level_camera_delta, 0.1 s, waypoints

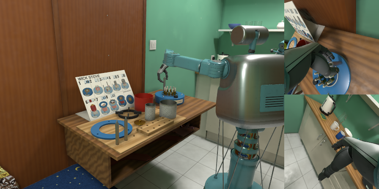R 1118 254 1708, 0 100 0, 28 0 96, 96, tips 15 -12 123, 21 106 124, 4 106 125. L 194 371 1693, 35 92 16, 84 -38 38, 33, tips 15 -23 124, 21 -71 125, 4 -71 126. Base. Camera 538, 0 29 96, 100 -2 0

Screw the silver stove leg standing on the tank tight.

R500501500500500500500 L500501498499420500490t500495500i500505500m500506500 B500500500
